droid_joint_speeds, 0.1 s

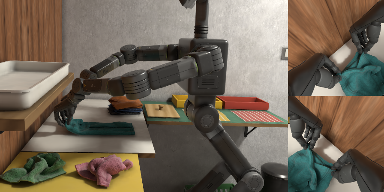R joints 86 26 -110 70 79 -30 40, 622 -88 857, -5 20 -98, 95 30 1, 0, tips 14 40 124, 22 51 126, 4 51 125, -13 47 121, -27 49 109. L joints 74 22 -87 68 61 -44 42, 620 36 860, -5 -20 -98, -96 28 -1, 1, tips 16 -36 125, 22 -52 126, 4 -52 126, -13 -47 121, -27 -49 109. Torso joints 314. Base. Camera 391 1409 1283, -9 -97 -20, -100 8 5

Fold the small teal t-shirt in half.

[0.16, 0.15, -0.02, 0.41, -0.43, -0.11, 0.52, 1.00, 0.000, 0.000, 0.000, 0.000, 0.000, 0.000, 0.000, 0.000, 0.000, 0.000, 0.000, 0.000, 0.000, 0.000, 0.000, 0.06, 0.17, 0.04, 0.41, -0.22, -0.14, 0.33, 1.00, 0.000, 0.000, 0.000, 0.000, 0.000, 0.000, 0.000, 0.000, 0.000, 0.000, 0.000, 0.000, 0.000, 0.000, 0.000, 0.000, 0.000, 0.000, 0.00]
